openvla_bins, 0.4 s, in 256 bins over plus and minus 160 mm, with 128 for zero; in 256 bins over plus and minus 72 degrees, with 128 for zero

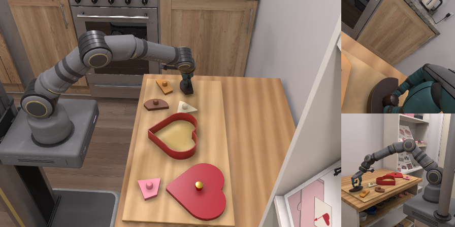R 68 -126 1317, 0 73 69, 35 -64 68, 7, tips 13 26 104, 13 54 105, 5 36 58. Base. Camera 860, 0 -73 -69

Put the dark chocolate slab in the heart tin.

125 117 95 128 139 139 0 128 128 128 128 127 128 128 128 127 128 128 128
